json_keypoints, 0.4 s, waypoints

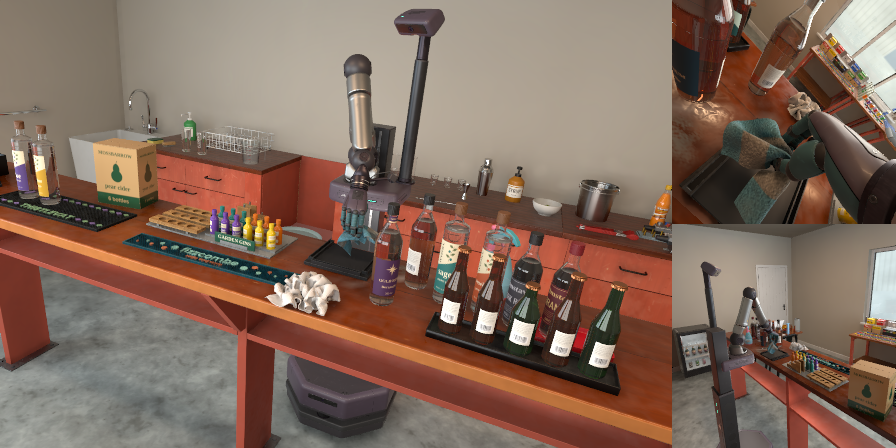R 473 143 118, 0 1 -100, 97 22 1, 8, tips 13 31 125, 21 54 126, 3 55 126, -13 48 122, -28 49 109. Base. Camera 1819 566 674, -88 -32 -35, -38 92 9
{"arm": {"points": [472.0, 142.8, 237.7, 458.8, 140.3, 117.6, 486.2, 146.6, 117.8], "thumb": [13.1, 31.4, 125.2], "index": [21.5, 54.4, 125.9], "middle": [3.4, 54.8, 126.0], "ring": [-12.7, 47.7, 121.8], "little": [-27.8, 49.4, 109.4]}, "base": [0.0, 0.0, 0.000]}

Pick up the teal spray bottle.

{"arm": {"points": [524.2, 37.3, 238.5, 519.1, 43.0, 118.4, 538.9, 45.5, 119.3], "thumb": [15.0, 36.4, 124.3], "index": [21.1, 51.4, 124.9], "middle": [3.9, 53.1, 125.1], "ring": [-12.6, 47.2, 121.6], "little": [-27.8, 49.3, 109.4]}}
